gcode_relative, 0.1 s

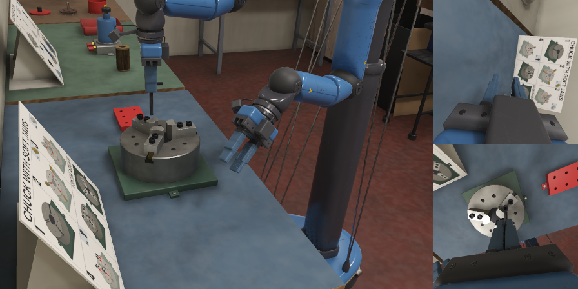R 607 147 229, 0 0 -100, -11 -99 0, 7. L 480 449 166, 66 39 -64, 70 -1 72, 30. Base. Camera 791 1251 685, -28 -83 -49, -96 29 6

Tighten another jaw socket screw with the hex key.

T1 G91 G1 X3.1 Y-0.7 Z-0.8 A0.2 B-0.1 C2.5 S0.1
